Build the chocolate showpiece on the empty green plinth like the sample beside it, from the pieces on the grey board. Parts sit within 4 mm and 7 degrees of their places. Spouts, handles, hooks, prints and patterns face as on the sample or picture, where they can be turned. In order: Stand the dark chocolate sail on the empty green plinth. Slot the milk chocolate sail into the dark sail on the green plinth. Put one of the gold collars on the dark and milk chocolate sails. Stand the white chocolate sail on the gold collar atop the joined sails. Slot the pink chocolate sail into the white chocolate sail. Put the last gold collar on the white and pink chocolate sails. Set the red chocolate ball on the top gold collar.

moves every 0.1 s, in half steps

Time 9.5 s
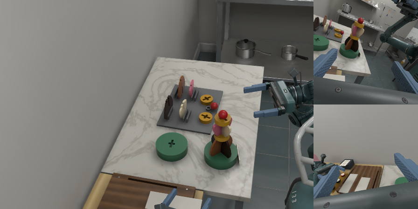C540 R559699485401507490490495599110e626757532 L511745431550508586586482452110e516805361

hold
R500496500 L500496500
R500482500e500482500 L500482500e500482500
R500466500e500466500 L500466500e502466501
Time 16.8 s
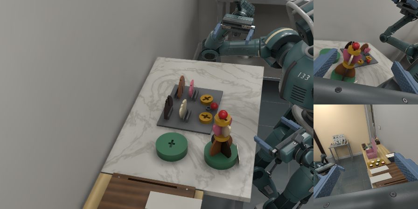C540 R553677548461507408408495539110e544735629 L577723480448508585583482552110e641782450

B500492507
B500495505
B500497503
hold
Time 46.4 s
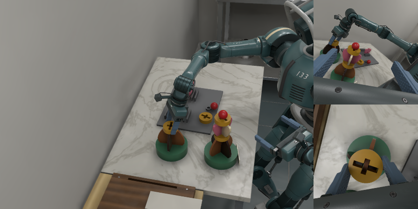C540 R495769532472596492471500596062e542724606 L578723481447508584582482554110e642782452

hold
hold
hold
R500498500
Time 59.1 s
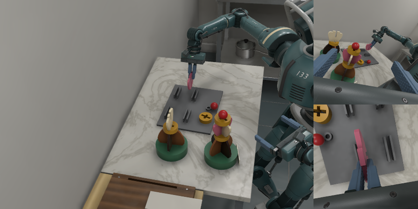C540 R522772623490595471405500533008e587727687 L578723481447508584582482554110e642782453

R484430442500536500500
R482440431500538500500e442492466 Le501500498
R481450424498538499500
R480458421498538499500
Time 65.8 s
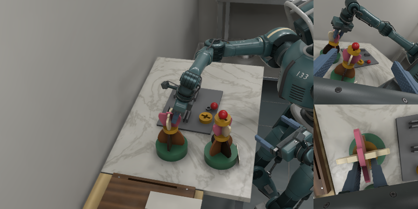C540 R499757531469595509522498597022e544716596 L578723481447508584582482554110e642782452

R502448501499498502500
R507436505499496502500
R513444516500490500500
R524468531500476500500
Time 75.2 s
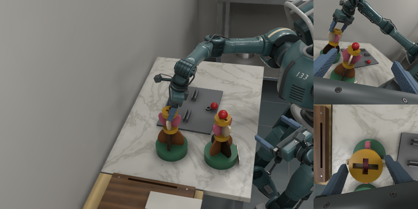C540 R494748532469595500497499600075e544713599 L578723481447508584582482554110e642782452

R500466500
R511450511500504500500
R535450531498510499500
R555472550498516499477
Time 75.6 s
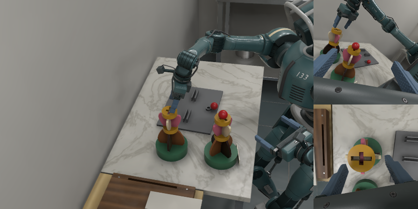C540 R499739536469595501502500600074e545709601 L578723481447508584582482554110e642782452

R567506563500518500500
R574536568501520498500e491502587
R576552569501520496500e496504585
R578556570501520498500
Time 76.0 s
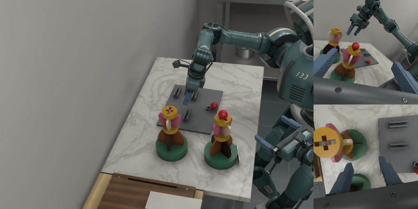C540 R512745548470595504514500599052e543709619 L578723481447508584582482554110e642782452

R576558569501520498500e503516574
R574558568499520497500e509504570
R576558569500522496500e511506565
R577556567501520496500
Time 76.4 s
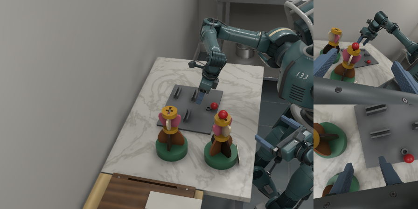C540 R529757564471595508529500596052e545711633 L578723481447508584582482554110e642782452

R576558569501520498500
R575558566501520498500
R573560566501520498500
R568564562501520498500
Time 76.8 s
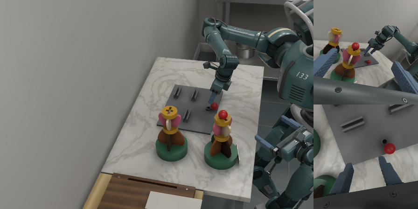C540 R542768575472595512541500591052e547716645 L578723481447508584582482554110e642782452

R560568554501520498500
R548568543501516498500
R527558524501510498500
R511540511e501514503
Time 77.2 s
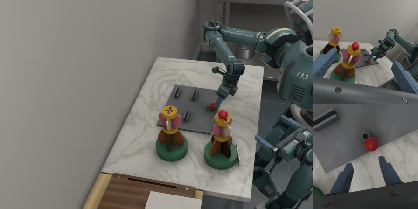C540 R552782584475596515551500586052e549723650 L578723481447508584582482554110e642782452

R504520501
hold
hold
hold
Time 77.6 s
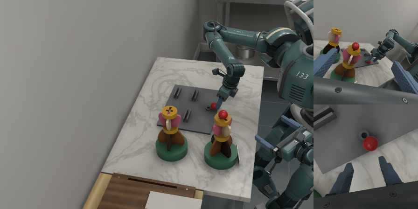C540 R553784585475596515551500586052e549724650 L578723481447508584582482554110e642782452

R487500516
R475502535
R470514544
R471530540
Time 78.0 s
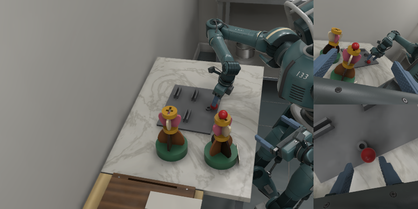C540 R548785591475596515551500586052e553725657 L578723481447508584582482554110e642782452

R481544525
R494548510
R500540500
R501526498
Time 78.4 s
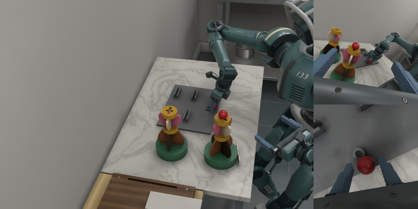C540 R546794593475596515551500586052e555729660 L578723481447508584582482554110e642782452

R500514500
hold
hold
R500498500500500500482
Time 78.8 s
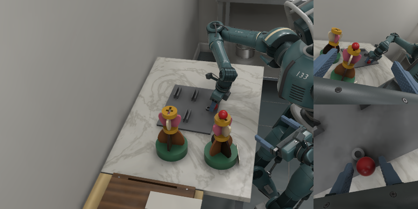C540 R547795593475596515551500586052e555730660 L578723481447508584582482554110e642782452

hold
hold
hold
hold
hold
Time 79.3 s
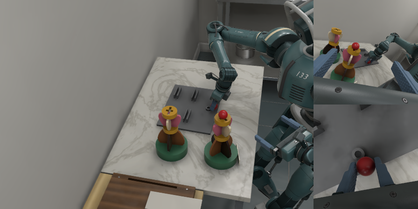C540 R546795593475596515551500586035e555730660 L578723481447508584582482554110e642782452

R500476500500498500500
R499450497500496500500
R491422490500486500500e502458501
R484408481500474500500
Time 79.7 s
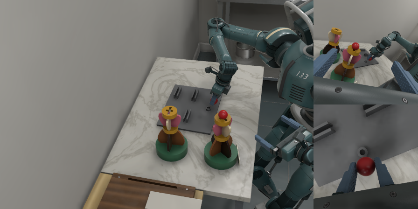C540 R545783592474596513544500590035e555725661 L578722481447508584582482554110e642782452

R474402468500468500500
R467406459498468499500
R455414450500468500500
R450422441499468502500
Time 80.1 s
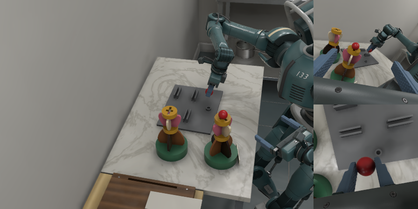C540 R538764583472596507522500597035e553717657 L578723481447508584582482554110e642782452

R444432435499468502500
R440440429499466502500e480468447
R438448428500468500500
R437450425500468500500
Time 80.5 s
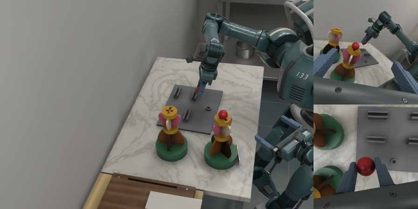C540 R525752569472596500500500600035e549711645 L578723481447508584582482554110e642782452

R436452423497468501500
R436454423497466501500
R435454425499466502500
R435454425499468502500
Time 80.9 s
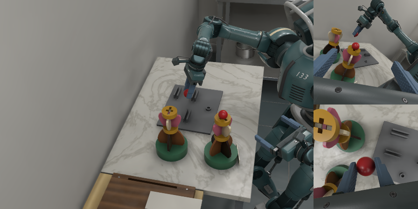C540 R512742553473596493476500597035e545707631 L578723481447508584582482554110e642782452

R434454422499468504500
R434458422499468504500
R434468422499468502500
R438484428499472502500
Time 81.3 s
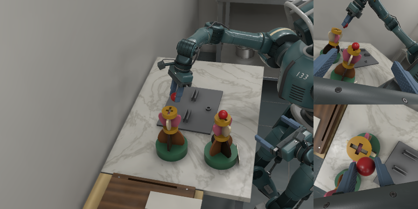C540 R499735537475596487454500589035e545704612 L578723481447508584582482554110e642782452

R455508450499480502500
R475528475
R490524494499498502500
hold
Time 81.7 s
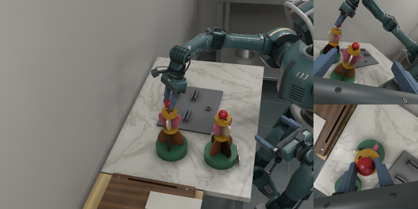C540 R494738532476596485449500586035e545706603 L578723481447508584582482554110e642782452

R500502500499500502500
hold
hold
hold
R500502500502498501500
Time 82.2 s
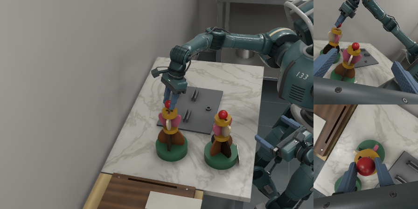C540 R494739532475596485449500586035e545706603 L578723481447508584582482554110e642782452

R499506502504496501500
R499510502
R500512500502500501500
R500512500
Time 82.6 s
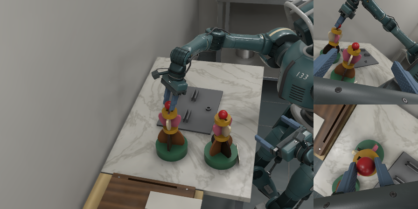C540 R494740532475596486447498585035e545707603 L578723481447508584582482554110e642782452

R500512500
R499512502
R500512500
R500512500
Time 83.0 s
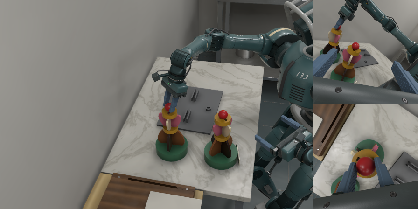C540 R494743532474596486448498585035e544708604 L578723481447508584582482554110e642782452

hold
hold
R500502500500500500517
hold
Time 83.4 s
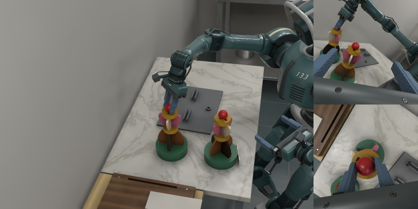C540 R494743532474596486448498585037e544709604 L578723481447508584582482554110e642782452

hold
hold
R500496500
R505478504
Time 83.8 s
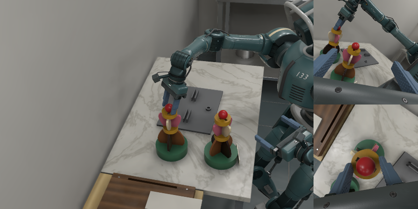C540 R494744532474596486448498585052e544709604 L578723481447508584582482554110e642782452

R512456507
R523434511
R534424518500500500528
R546418525
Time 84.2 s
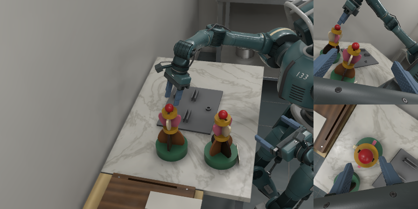C540 R498732534474596486448498585054e546703606 L578723481447508584582482554110e642782452

R555418530
R550434526
R536454519
R518476509
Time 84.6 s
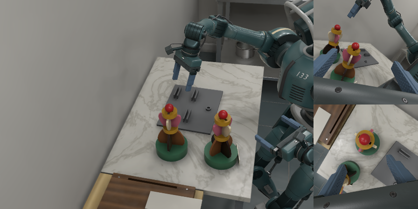C540 R507719539474596486448498585080e548696612 L578722481447508584582482554110e642782452

hold
hold
hold
hold
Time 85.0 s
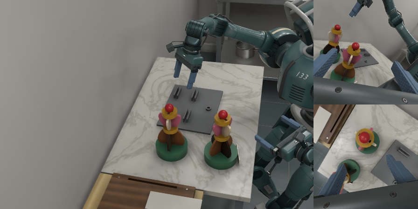C540 R509717540474596486448498585080e548695612 L578723481447508584582482554110e642782452

hold
hold
hold
hold
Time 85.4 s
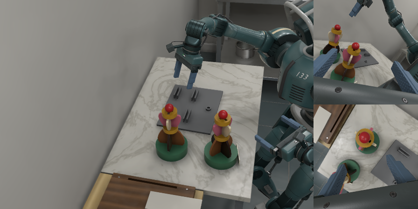C540 R509717540474596486448498585080e548695612 L578723481447508584582482554110e642782452

hold
hold
hold
hold
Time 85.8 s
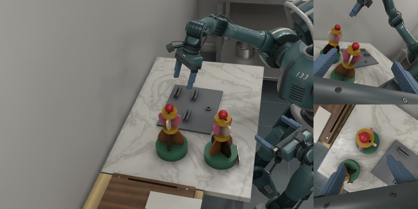C540 R509717540474596486448498585080e548695612 L578723481447508584582482554110e642782452

done
